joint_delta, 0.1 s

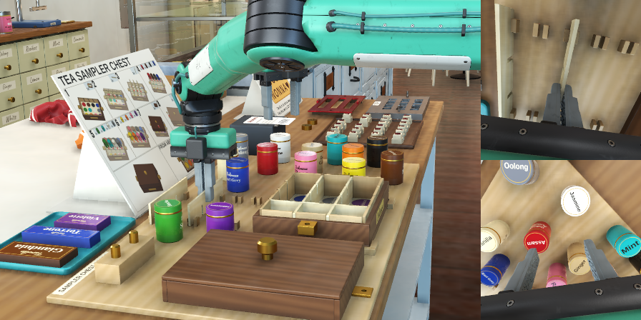R joints 95 49 -98 90 -87 85 -102, 643 -314 137, -1 1 -100, -61 -79 0, 61. L joints 93 7 -114 63 104 -71 -37, 701 5 46, 0 -1 -100, -100 0 0, 3. Torso joints 556. Base. Camera 231 1196 451, 31 -92 -26, -95 -31 -3

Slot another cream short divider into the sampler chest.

R500500500501500500500500 L526510518516507473505497 B500500500
